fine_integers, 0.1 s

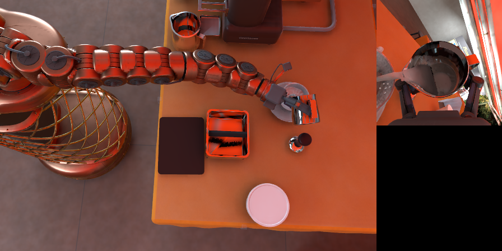R 1003 -124 141, 88 -47 4, -21 -31 93, 76. Camera 648 -431 1024, -1 27 -96, 100 4 0
100262,-12388,14139,15544,5603,11431,7565

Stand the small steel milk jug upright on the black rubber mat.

100299,-12853,13832,17236,4957,11923,6623
